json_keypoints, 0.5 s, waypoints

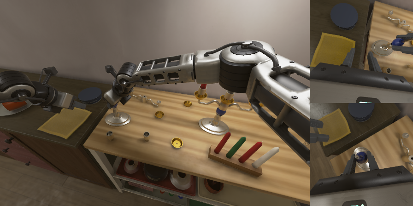R 540 138 108, 34 45 -83, 80 -60 0, 32. L 519 275 125, 53 -19 -83, -34 -94 0, 39. Base. Head -5 43. Camera 122 -7 480, 73 -6 -68, -8 -100 0
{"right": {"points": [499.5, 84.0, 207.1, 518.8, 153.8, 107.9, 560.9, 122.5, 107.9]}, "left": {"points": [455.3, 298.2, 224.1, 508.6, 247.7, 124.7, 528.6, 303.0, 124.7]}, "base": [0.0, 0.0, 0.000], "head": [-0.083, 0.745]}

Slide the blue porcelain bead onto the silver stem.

{"right": {"points": [499.5, 84.0, 207.1, 513.2, 158.0, 107.9, 566.5, 118.4, 107.9]}, "left": {"points": [455.5, 298.3, 224.1, 508.8, 247.8, 124.8, 528.7, 303.2, 124.7]}}
